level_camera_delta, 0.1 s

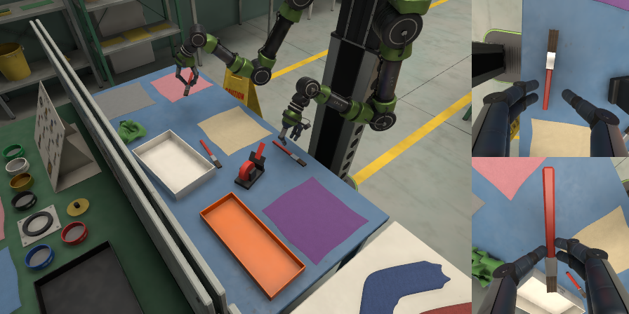R -251 763 1238, -1 100 0, 100 1 1, 11, tips 0 -13 145, 12 14 146, -12 16 146. L 199 857 923, 0 100 0, -77 0 -63, 36, tips 0 27 145, 12 -26 147, -12 -26 147. Base. Camera 944, -2 72 69, 100 3 0

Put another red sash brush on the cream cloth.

R500500500500500500489t500512495i500488495m500487495 L500502500500500500499t500500500i500500500m500500500 B500500500
